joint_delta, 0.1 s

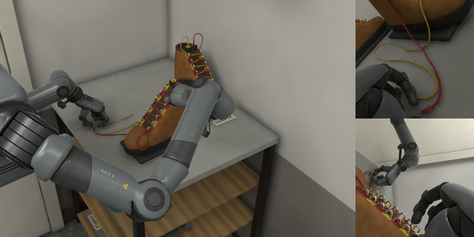R joints 35 39 -16 94 108 -74 -101, 605 -77 210, 45 59 -67, -55 77 31, 6, tips 18 31 107, 25 62 109, 6 44 74, -13 40 67. L joints -14 23 -7 124 31 -70 -13, 451 247 3, -1 0 -100, -88 48 1, 5, tips 18 -31 107, 25 -62 109, 6 -44 74, -13 -40 66. Torso joints 662. Base. Camera -100 -944 951, 51 64 -58, 78 -62 0

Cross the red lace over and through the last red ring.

Rt500500500i500500500m500500500r500500500 L502502504516500488509501t500501500i500501500m500500499r500500501 B500500500
